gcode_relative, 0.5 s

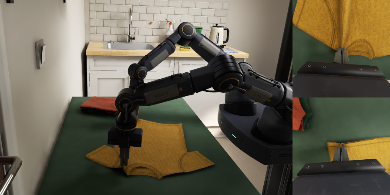R 583 -156 37, 2 0 -100, -98 20 -2, 3. L 659 228 35, 2 -1 -100, -98 20 -2, 3. Base. Camera 726 1060 551, -15 -94 -32, -99 14 4

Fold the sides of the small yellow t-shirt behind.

T1 G91 G1 X2.8 Y-1.3 Z56.6 A-0.4 B-2.5 C0.5 S0.0
T2 G91 G1 X1.5 Y-0.2 Z55.3 A-0.1 B-3.2 C0.5 S0.0
